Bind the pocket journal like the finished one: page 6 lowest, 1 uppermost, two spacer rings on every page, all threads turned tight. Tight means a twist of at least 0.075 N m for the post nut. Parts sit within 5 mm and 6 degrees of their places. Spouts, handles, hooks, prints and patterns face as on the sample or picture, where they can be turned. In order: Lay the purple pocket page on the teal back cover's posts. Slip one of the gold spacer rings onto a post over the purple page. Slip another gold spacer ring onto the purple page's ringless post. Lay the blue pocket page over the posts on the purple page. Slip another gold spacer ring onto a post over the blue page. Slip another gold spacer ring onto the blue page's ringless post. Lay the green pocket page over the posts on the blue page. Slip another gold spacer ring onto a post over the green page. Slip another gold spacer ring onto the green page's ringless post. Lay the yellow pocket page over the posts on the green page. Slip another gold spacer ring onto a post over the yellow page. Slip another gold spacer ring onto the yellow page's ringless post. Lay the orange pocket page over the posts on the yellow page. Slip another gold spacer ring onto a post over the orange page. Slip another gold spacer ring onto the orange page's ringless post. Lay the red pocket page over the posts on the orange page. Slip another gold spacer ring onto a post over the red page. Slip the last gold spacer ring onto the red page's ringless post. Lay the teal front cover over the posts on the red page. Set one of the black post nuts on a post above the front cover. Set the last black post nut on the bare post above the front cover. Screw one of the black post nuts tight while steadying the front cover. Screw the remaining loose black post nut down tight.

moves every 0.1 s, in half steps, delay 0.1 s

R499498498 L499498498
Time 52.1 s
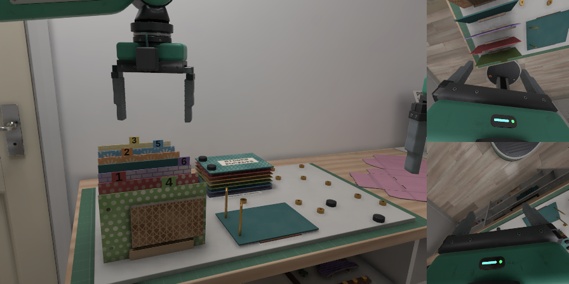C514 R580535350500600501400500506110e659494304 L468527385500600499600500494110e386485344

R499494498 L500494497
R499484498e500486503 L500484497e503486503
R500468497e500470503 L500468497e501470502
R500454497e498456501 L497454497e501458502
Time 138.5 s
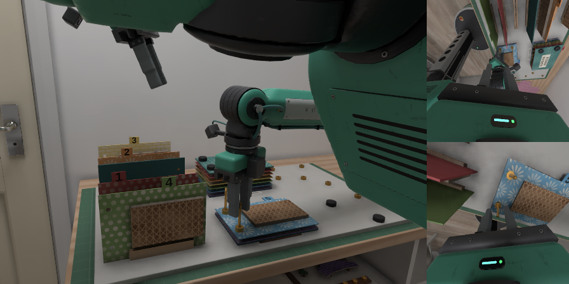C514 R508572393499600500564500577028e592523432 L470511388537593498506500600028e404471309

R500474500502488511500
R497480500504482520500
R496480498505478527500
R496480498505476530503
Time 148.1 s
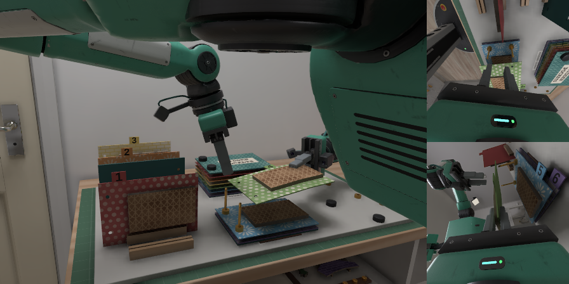C514 R542562420432508427508600503011e660530424 L503555399531595502496500600028e412483344

R500498497
R499498496 L499498498
hold
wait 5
R492500494499502498500
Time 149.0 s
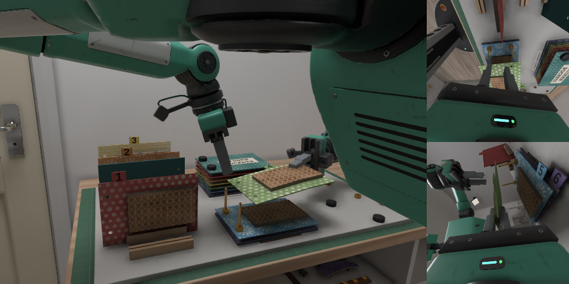C514 R542562420433508427508600503011e660530424 L502555399531595502496500600028e412483344

R482500489
R473502484500504500500
R473502484501504502500
R478508487501506502500
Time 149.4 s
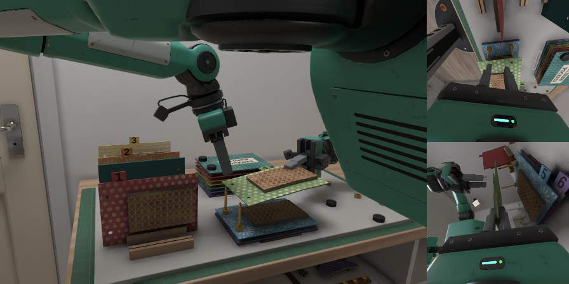C514 R537562418431507428508600503011e658532424 L502555399531595502496500600028e412483344

R488514492
R496518495
R500518497500502500500
R502516499
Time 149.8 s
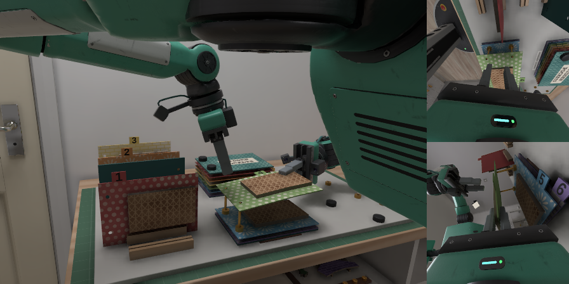C514 R535566417429507430508600503011e657534423 L502555399531595502496500600028e412483344

R502512499
hold
R500500497
hold
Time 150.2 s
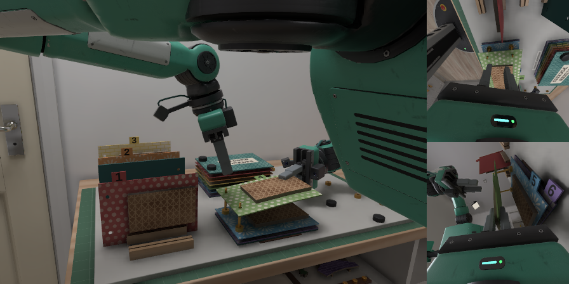C514 R535568417429508430508600503011e657535422 L502555399531595502496500600028e412483344

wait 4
R500502497502500499500 L492488494
R500506497500500497500 L482474492500502497500
R499510498502500496500 L467452486500504497500
R499514498503500495500 L452434481500504497500e480468443
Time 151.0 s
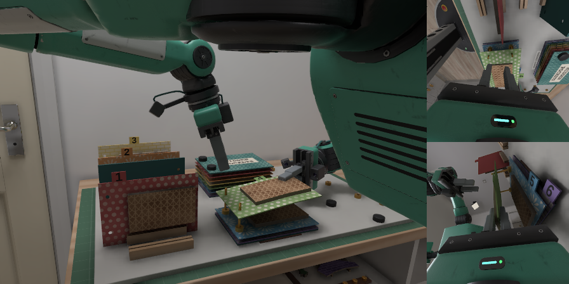C514 R535569417429509430509600503011e657535422 L499550398532595501497500600028e410481339

R499516498503500495500 L444422477500504497500e481466435
R500518497502500493500 L442420476500506497500
R500518497502500493500 L442420476500506497500
R499512498 L442418479500506497500
